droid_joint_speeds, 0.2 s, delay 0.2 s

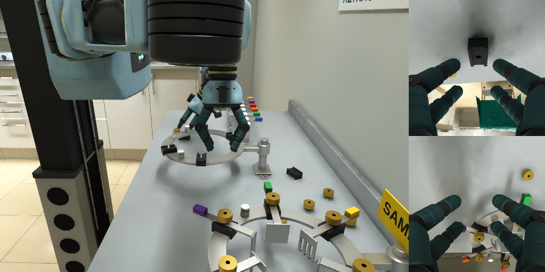R joints 95 49 -99 137 -93 94 -91, 312 -160 199, 0 -18 -98, 100 -2 1, 34, tips 18 -25 131, 19 25 131, -19 25 131, -19 -25 131. L joints 84 76 -125 128 -97 83 -49, 191 310 59, -51 11 -85, -21 -98 0, 36, tips 18 26 131, 19 -26 131, -19 -25 131, -19 25 131. Torso joints 770. Base. Camera 289 -721 452, -2 92 -39, 100 2 0

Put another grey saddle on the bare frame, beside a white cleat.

[0.00, 0.00, 0.00, 0.00, 0.00, 0.00, 0.00, 0.69, 0.000, 0.000, 0.000, 0.000, 0.000, 0.000, 0.000, 0.000, 0.000, 0.000, 0.000, 0.000, -0.15, -0.01, -0.07, -0.06, -0.12, -0.19, 0.05, 0.68, 0.000, 0.000, 0.000, 0.000, 0.000, 0.000, 0.000, 0.000, 0.000, 0.000, 0.000, 0.000, 0.000, 0.000, 0.000, 0.00]
